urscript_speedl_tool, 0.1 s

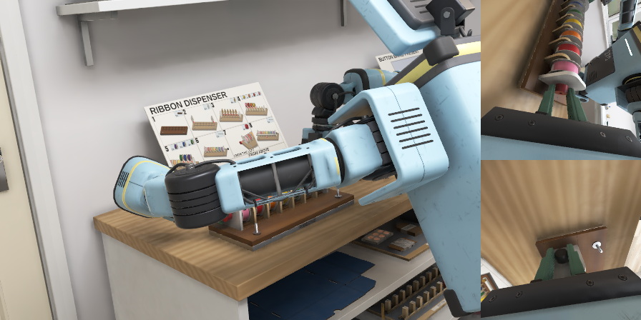R 171 464 1403, -14 98 -15, 67 -1 -74, 25. L -82 464 1182, 88 47 8, 44 -75 -49, 23. Base. Camera 523, -2 28 96, 100 8 0

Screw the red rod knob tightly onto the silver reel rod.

speedl(in_tool([0.000, 0.000, 0.000, 0.00, 0.00, 0.00]), a=5) # right
rq_move(223) # right
speedl(in_tool([0.000, 0.005, -0.011, 1.32, 0.03, 1.37]), a=5) # left
rq_move(224) # left
set_base([0.000, 0.000, 0.00])
